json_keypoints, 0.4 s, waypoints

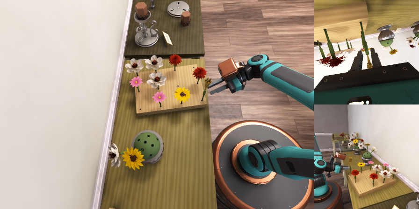R 401 -192 134, 82 46 -34, -49 87 0, 24. Base. Camera 484 285 888, 18 -42 -89, -97 -22 -9
{"arm": {"points": [302.9, -247.1, 174.9, 411.8, -210.7, 133.6, 390.0, -172.3, 133.7]}, "base": [0.0, 0.0, 0.000]}

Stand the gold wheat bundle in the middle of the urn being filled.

{"arm": {"points": [308.0, -243.2, 171.9, 416.9, -206.8, 130.6, 395.2, -168.4, 130.7]}, "base": [0.1, -0.2, 0.000]}
